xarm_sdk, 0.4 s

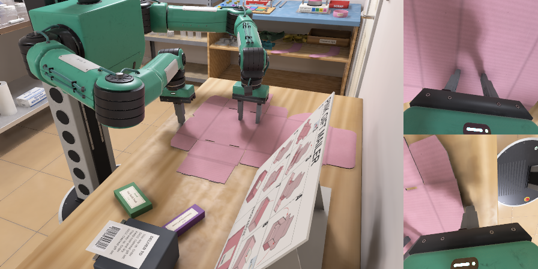R 390 -37 18, 10 0 -99, -99 -2 -10, 0. L 602 58 15, 0 0 -100, -100 0 0, 50. Base. Camera 858 -883 567, -36 76 -54, 91 41 -3
right.set_servo_cartesian([389.8, -37.2, 17.6, -174.3, 0.0, -88.8])
right.set_gripper_position(0)
left.set_servo_cartesian([602.3, 58.4, 14.9, -179.9, 0.1, -89.8])
left.set_gripper_position(384)
base.move(0.0, 0.0, 0.0)

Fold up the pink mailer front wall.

right.set_servo_cartesian([403.7, -36.6, 23.6, -169.6, 0.2, -88.8])
left.set_servo_cartesian([602.0, 59.1, 10.0, -179.9, 0.2, -89.7])
left.set_gripper_position(386)
